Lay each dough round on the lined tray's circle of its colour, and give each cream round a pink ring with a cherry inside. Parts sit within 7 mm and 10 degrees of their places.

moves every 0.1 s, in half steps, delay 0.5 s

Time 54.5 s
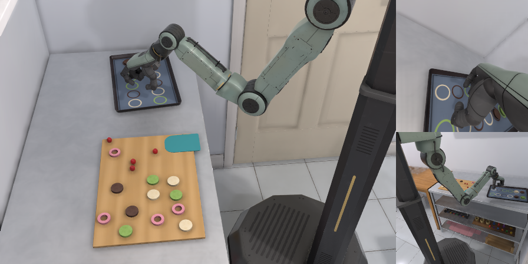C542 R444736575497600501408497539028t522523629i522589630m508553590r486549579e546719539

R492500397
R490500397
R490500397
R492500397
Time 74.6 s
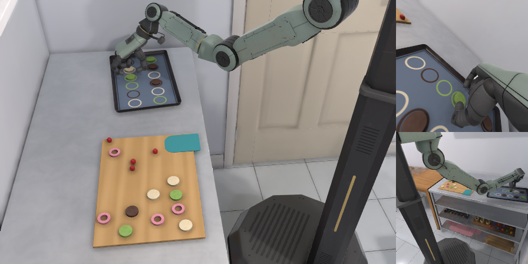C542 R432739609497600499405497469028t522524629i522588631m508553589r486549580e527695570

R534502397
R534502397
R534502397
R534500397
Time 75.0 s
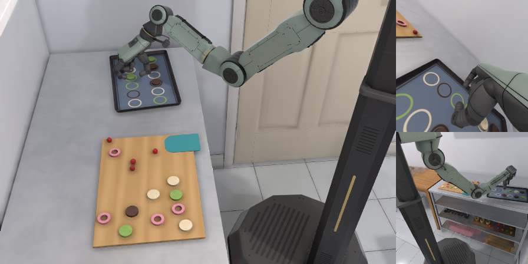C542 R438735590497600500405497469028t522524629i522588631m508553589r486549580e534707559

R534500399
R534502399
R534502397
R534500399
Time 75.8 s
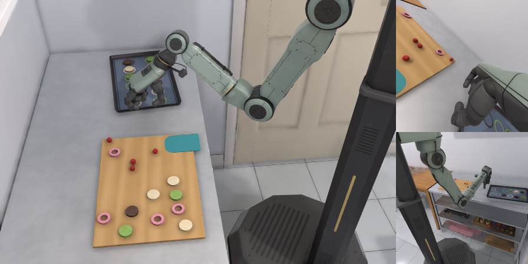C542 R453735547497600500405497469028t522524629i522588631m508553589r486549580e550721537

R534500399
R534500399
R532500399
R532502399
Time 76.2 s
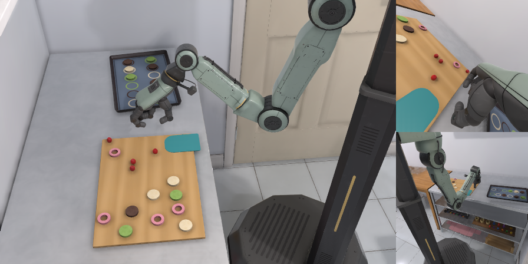C542 R461735521497600500405498470028t522524629i522588631m508553589r486549580e562725526

R533502401
R531502410
R526504423
R518508442
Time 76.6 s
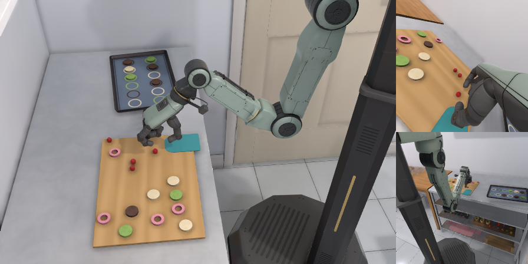C542 R469735498497600500405497470028t522524629i522588631m508553589r486549580e569727521

R512512460
R508514475
R503512489
R501506498
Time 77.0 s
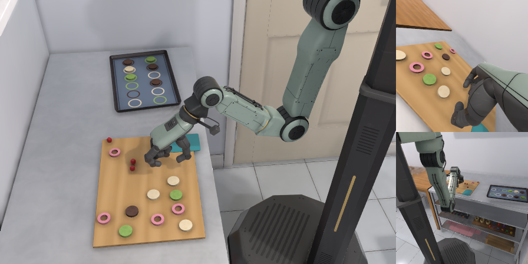C542 R476736478497600500405497470028t522524629i522588631m508553589r486549580e572727518

hold
R500500500500502500500
hold
hold
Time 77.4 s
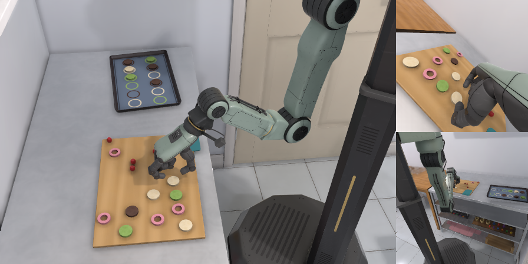C542 R478739472497600499405497470028t522524629i522588631m508553589r486549580e573727518

R500518500
R500536500
R500534500
R500522500
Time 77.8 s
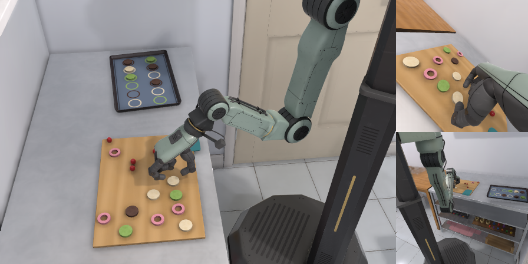C542 R478739472497600499405497470028t522524629i522588631m508553589r486549580e573727518

hold
hold
Rt500502500i500498500
Rt500505500i500495500
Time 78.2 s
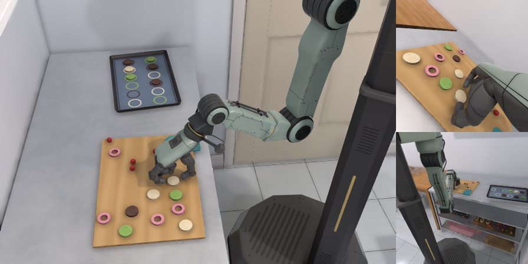C542 R478745472498600499405498470028t522524629i522588631m508553589r486549580e576727519

hold
Rt500504500i500495500
Rt500503500i501495500
R500502500i501495500
Rt500501500i500498500
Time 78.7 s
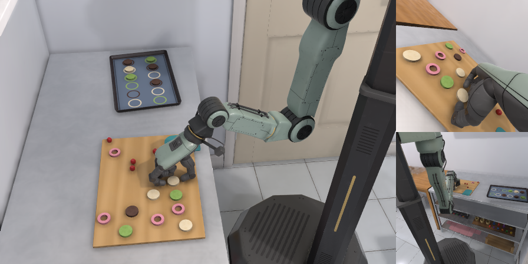C542 R478746472497600499405497470025t522526629i522586630m508553589r486549580e576727519

Rt500499500m500500499r500500499
Rm500500497r500500498
R500498500t500501500i500498500r500500497
R500492500m500500497r500500497
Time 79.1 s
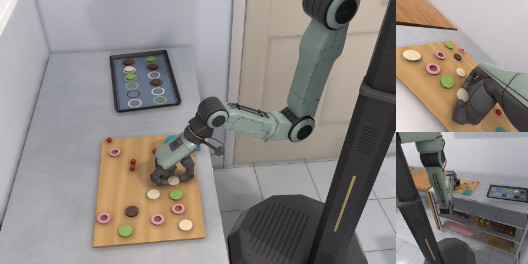C542 R478746472497600499405497470018t522529629i523580630m508553589r486549580e576727519

R500482502
R499472504t500502499
R496466517500504500500
R494466534500508500500
R491472556500510500500
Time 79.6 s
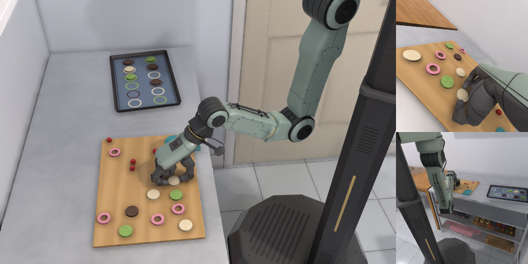C542 R478745472498600499405498470018t522529629i523580630m508553587r486549578e576727519

R488480575500512500500
R486490592500512498500
R482498601500510498500
R481500606502510500500
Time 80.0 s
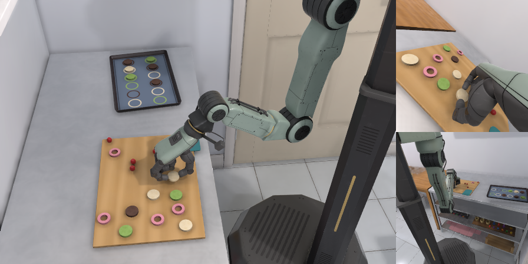C542 R478739475497600499404497472017t522531628i523580631m508553585r486549576e574727519

R483500605502512501500
R485500605502512501500
R483500605502512500500
R481500606502512500500
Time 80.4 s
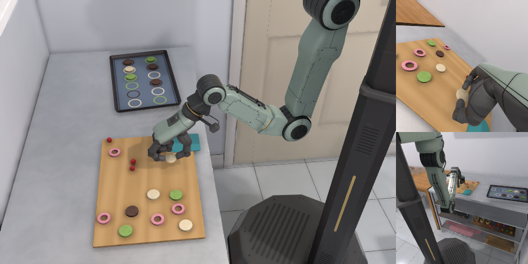C542 R475735493498600498402498481016t522531628i523580631m508553585r486549576e574727521

R483502605502512500500i500497499
R483500605502512500500
R483498605502512500500
R483500605502512500500
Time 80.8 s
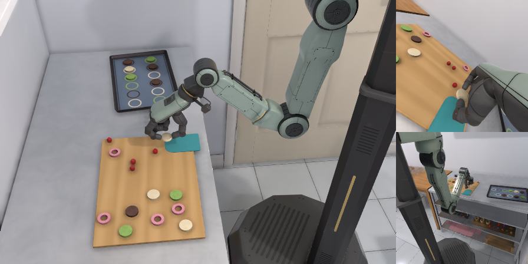C542 R471735516497600499401497489016t522531628i523580631m508553585r486549576e572727524

R483500605502512501500
R483500605502512501500
R483500603502512500500
R483500603502512500500
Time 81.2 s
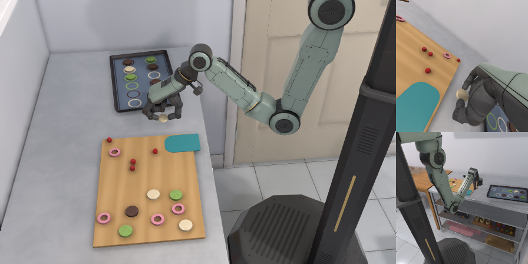C542 R467736540498600499400498498016t522531628i523579631m508553585r486549576e566726529

R483500605502512501500
R483498605500510502500
R483498605500510500500
R483500605502512500500
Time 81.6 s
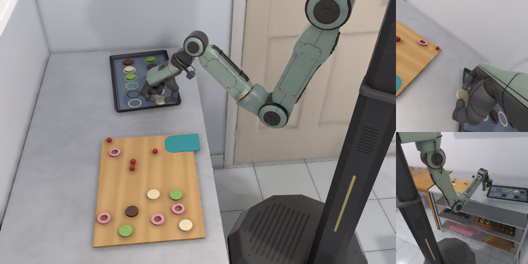C542 R463736564498600500400498507016t522531628i523579630m508553585r486549576e559724537

R483502603502512501500
R484506591502512501500
R486510576502512501500
R491516556502510501500
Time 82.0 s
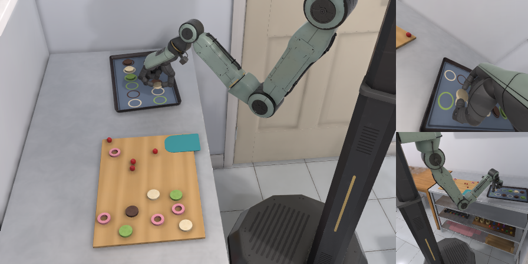C542 R459736588498600499401498515016t522531628i523578630m508553585r486549576e552719547

R493522537502508500500
R496522517502506500500
R498514507
R500508500
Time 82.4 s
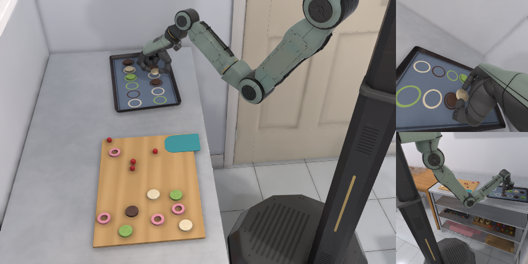C542 R455737610498600499403498524016t522531628i523578630m508553585r486549576e546714557

hold
hold
hold
R500514498
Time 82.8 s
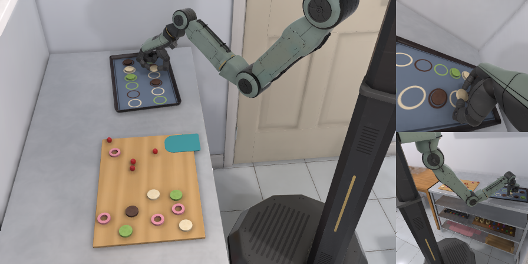C542 R454741617498600500404498529016t522531628i523578630m508553585r486549576e546713559

R500528498
R502526500
R500518500i500499499
Ri500499500
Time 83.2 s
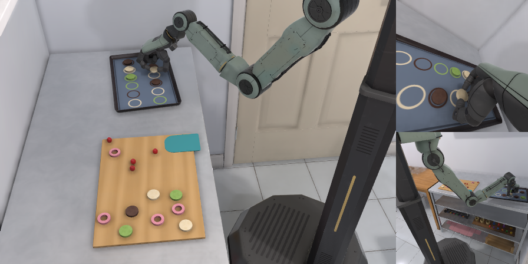C542 R454742617498600501404498529016t522531628i523578630m508553585r486549576e546713559

Rt500499500i500501500
R500500500
Rt500498500i500501500
Ri500502500
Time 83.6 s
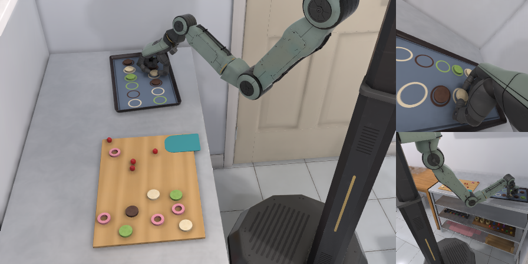C542 R454746617498600500404498529015t522531628i523578630m508553585r486549576e547714558

Rt500497500i499504500
Rt500495500i499509500m500500501r500500501
Ri499509500m500500503r500500503
Rt500499500i499507500m500500503
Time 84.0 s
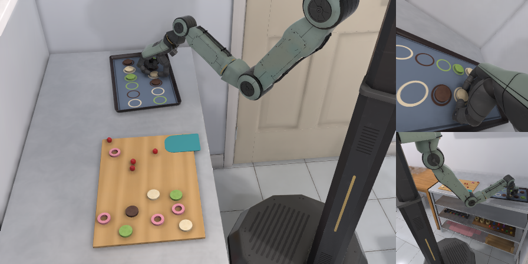C542 R454747617498600501404498529017t522530628i523579630m508553585r486549576e547714558

Rm500500503r500500502
R500496500r500500501
R500490500i500500501
R500480500i500497500r500500501
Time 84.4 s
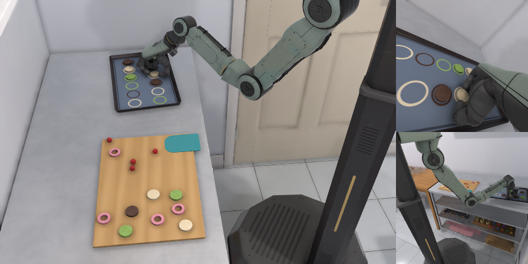C542 R454747617498600501404498529023t522526628i523584630m508553585r486549576e547714558

R501472496t500498501i500498500
R502466485500502500500
R502464468500504500500
R503470446500504500500
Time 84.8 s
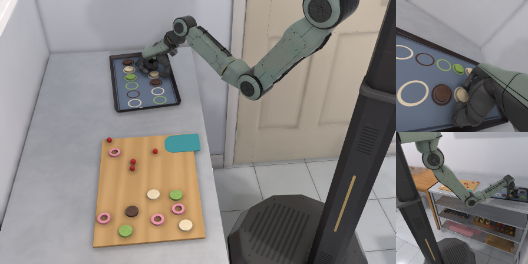C542 R454746617498600501404498529027t522525628i522591630m508553589r486549579e547714558

R502476425500504500500
R504486410500506498500
R506496400500506498500
R506500393500504500500
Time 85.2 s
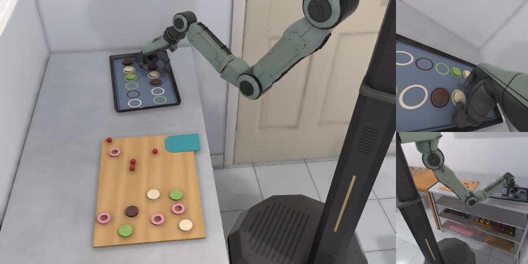C542 R454740615498600501405497530028t522524629i522589630m508553589r486549580e547715557

R506500393498504500500
R506500395498506499500
R506502395
R506502393500504500500
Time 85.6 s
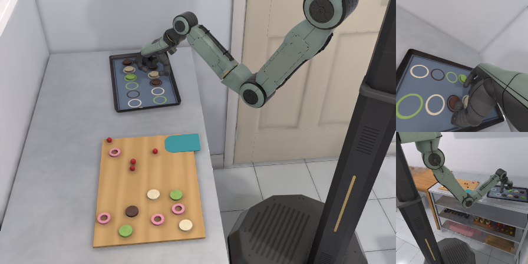C542 R455735597498600501406497534028t522523629i522589630m508553589r486549580e551719546

R506500393500506500500
R506500393
R505500396498504499500
R506502395498506499500
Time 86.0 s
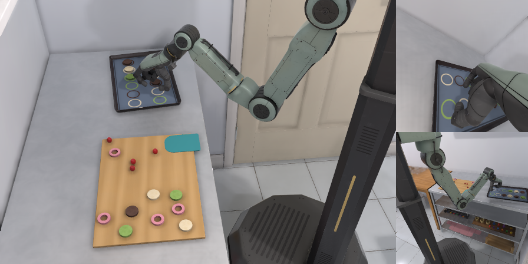C542 R457735573498600501408497538028t522523629i522589630m508553589r486549580e557723535

R506500395
R506500395498504500500
R506500395498506500500
R504500394500504498500
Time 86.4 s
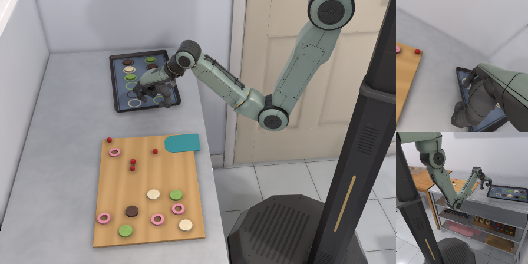C542 R459735549497600502409497541028t522523629i522589630m508553589r486549580e561725527

R504500394500504498500
R506500395498504499500
R506500395498504500500
R506500395500504500500
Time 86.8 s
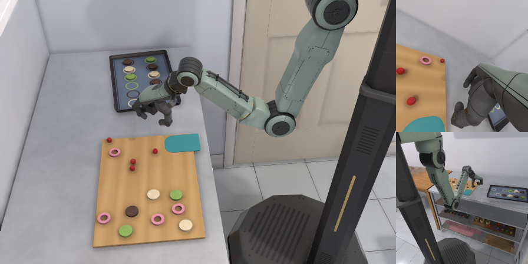C542 R460735525497600502411497545028t522523629i522589630m508553589r486549580e563725521

R506500395500504498500
R504500394498504499500
R505500396498506500500
R506502408
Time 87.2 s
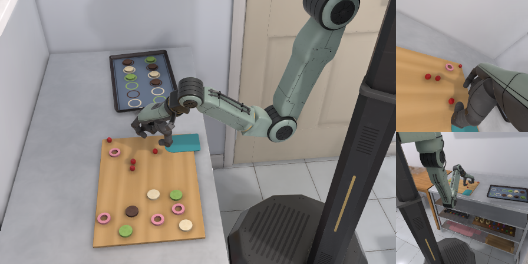C542 R462735502498600502413497549028t522523629i522589630m508553589r486549580e560724514

R505506422498504499500
R504508441498504499500
R501510456500504500500
R502512475
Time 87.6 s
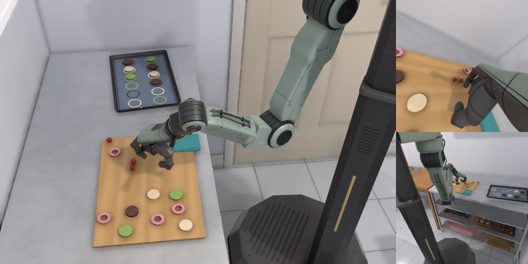C542 R463736478498600502415497552028t522523629i522589630m508553589r486549580e555721503

R501510487
R499506496
R500502500
hold
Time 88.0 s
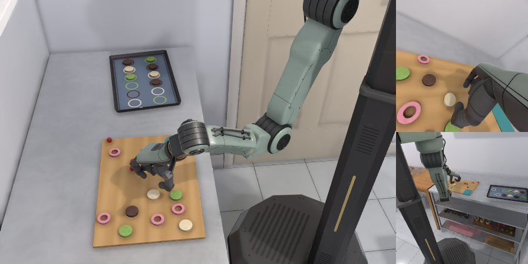C542 R465737462498600502417497555028t522523629i522589630m508553589r486549580e553719496

hold
R499520502
R499538502498502500500
R500534502
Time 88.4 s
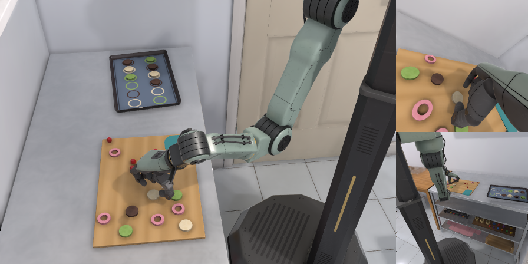C542 R465739459498600502417497556028t522523629i522589630m508553589r486549580e553718495

R500520500500500500500
R500510500
hold
hold
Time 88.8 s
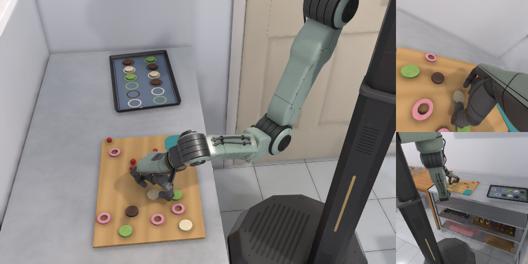C542 R465743459498600501417497556028t522523629i522589630m508553589r486549580e554719497

Rt500502500i500498500
Rt500505500i500495500
hold
Rt500505500i500495500
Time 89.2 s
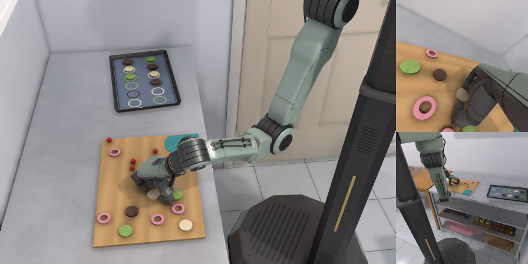C542 R465746459498600501417497556028t522524629i522588630m508553589r486549580e554720497

Ri500495500
hold
Rt500502500i500495500
Rt500499500i500499500m500500499r500500499
Rm500500498r500500498
R500498500i500501500m500500497r500500497
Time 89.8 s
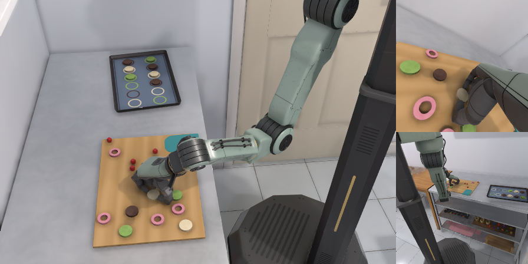C542 R464746459498600501417497556020t522529628i523583630m508553589r486549580e554720497

R502492500t500501500i500499500m500500497r500500497
R500482500i500498500
R499474504
R500468516m500500499
R500466533t500501500
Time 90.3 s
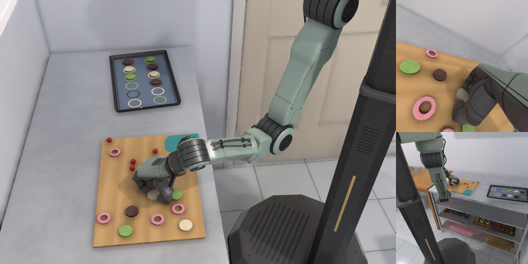C542 R464746459498600501417497556019t522528628i523580630m508553587r486549578e554720497

R499472554
R498480575r500500499
R498490591
R496496600
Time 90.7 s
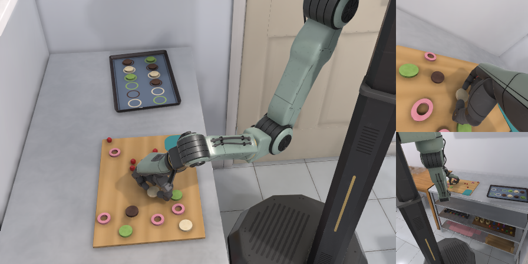C542 R464740461498600501417497556018t522529628i523580631m508553585r486549576e553719497

R497500604500498500500
R497500604
R497500604
R497500602
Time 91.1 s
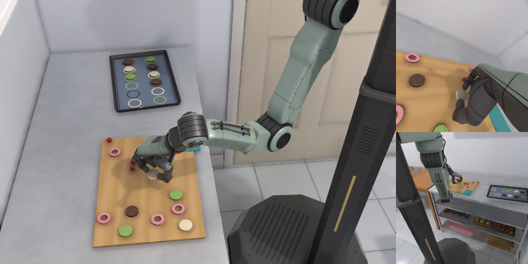C542 R464736477498600501417498556017t522530629i523580631m508553585r486549575e555721504

R497502602
R497500604
R497500604
R497500604
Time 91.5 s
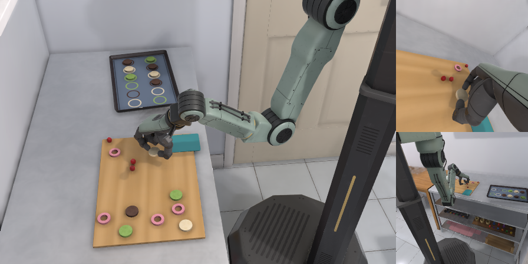C542 R463735500498600500417498555017t522530629i523580631m508553585r486549575e560724513

R497500604
R497500604
R497500604t500501499i500498499
R497500604
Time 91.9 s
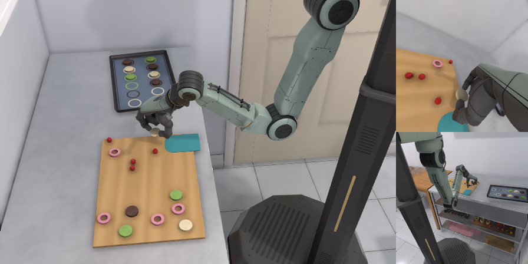C542 R462736523498600500417498555017t522530629i523579631m508553585r486549575e563725520

R497500604502500500500t500501500
R497500602
R497500602
R497500602
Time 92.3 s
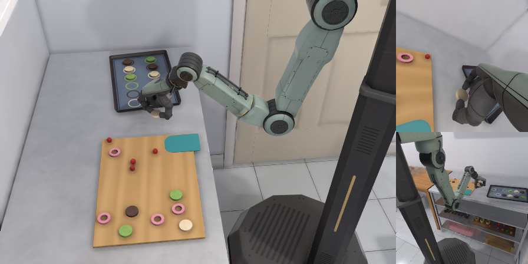C542 R461736547498600500417498555017t522530629i523579630m508553585r486549575e562725526

R498506589
R498512575
R500518556
R499520537502500501500
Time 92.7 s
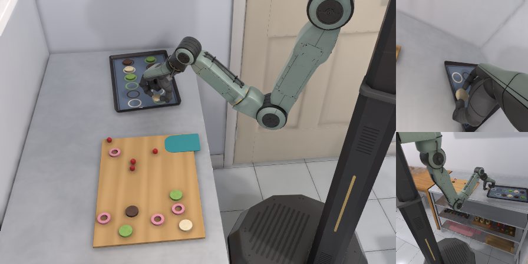C542 R460736570499600501417498555016t522530629i523579630m508553585r486549575e558724533

R499518519
R500516506
hold
hold
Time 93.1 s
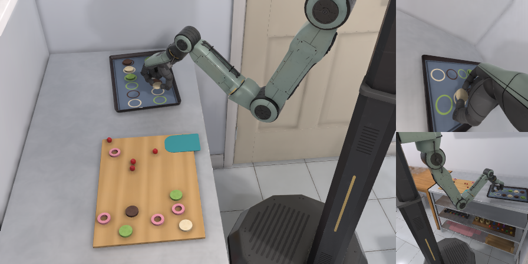C542 R460738587499600501417498555016t522531629i523579630m508553585r486549575e556722539

hold
hold
R500514498
R500528498
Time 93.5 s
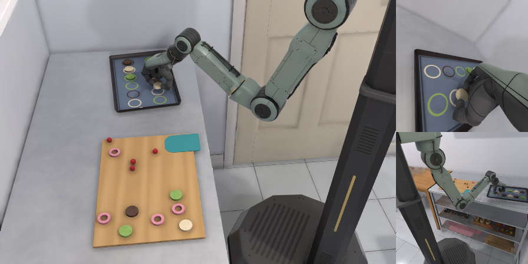C542 R460742590498600501417498555016t522531629i523579630m508553585r486549575e557723539

R500528498
R500518500i500499500
R500508500
Rt500499500i500501500
R500500500500498500500
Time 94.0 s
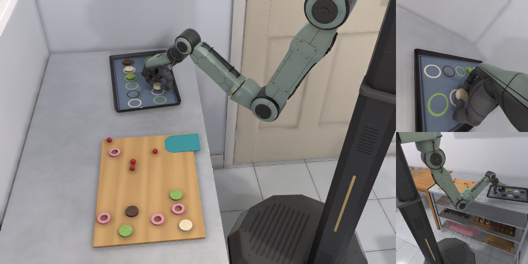C542 R460744590498600501417498555016t522531629i523579630m508553585r486549575e558723539

Rt500498500i500501500
Rt500498500i500501500
Rt500496501i499504500
Rt500495500i499507500m500500501r500500501
